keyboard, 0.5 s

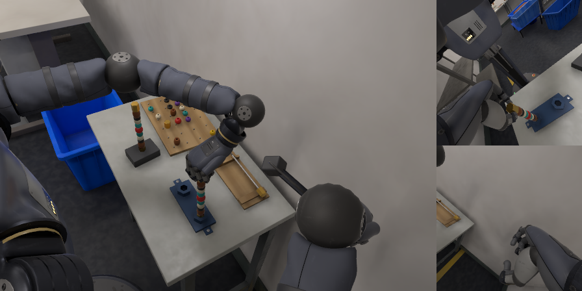R 216 510 266, 0 100 0, 78 0 62, 21, tips 16 22 106, 17 73 107, 6 44 74, -10 40 66, -22 39 59. L -2 672 509, 1 100 3, 88 -2 47, 7, tips 15 -31 125, 15 -63 125, 7 -45 63, -10 -42 56, -22 -42 51. Base. Camera 895, 5 74 67, 100 -6 0

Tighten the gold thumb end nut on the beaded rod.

R> x1 L> d1 q41 l1 z9 thumb 0 14 2 index -1 -14 2 middle 0 1 3 ring 0 1 2
